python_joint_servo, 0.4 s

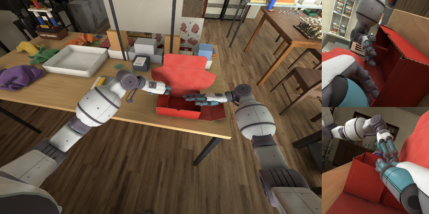R joints 54 23 -20 70 97 -91 -70, 695 -128 -9, -23 47 -85, 8 88 47, 33, tips 65 130 92, 37 178 119, 7 189 126. L joints 45 36 -26 109 64 -55 -66, 723 121 75, 59 -11 -80, -4 99 -16, 31, tips 22 -32 153, 29 -83 155, 6 -84 154. Torso joints 476. Base. Camera 191 15 630, 60 12 -79, 20 -98 0
right.servo_j([0.950, 0.407, -0.355, 1.225, 1.687, -1.587, -1.229])
right.gripper.move(0.033)
right.move_thumb(0.065, 0.130, 0.092)
right.move_index(0.037, 0.178, 0.119)
right.move_middle(0.007, 0.189, 0.126)
left.servo_j([0.791, 0.628, -0.459, 1.900, 1.120, -0.963, -1.158])
left.gripper.move(0.031)
left.move_thumb(0.022, -0.032, 0.153)
left.move_index(0.029, -0.083, 0.155)
left.move_middle(0.006, -0.084, 0.154)
torso.move(0.476)
base.move(0.000, 0.000, 0.000)

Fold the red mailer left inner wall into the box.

right.servo_j([0.950, 0.406, -0.357, 1.223, 1.683, -1.586, -1.232])
right.move_thumb(0.065, 0.130, 0.093)
right.move_middle(0.007, 0.190, 0.127)
left.servo_j([0.868, 0.621, -0.586, 1.968, 0.797, -1.106, -1.072])
left.move_index(0.030, -0.084, 0.155)
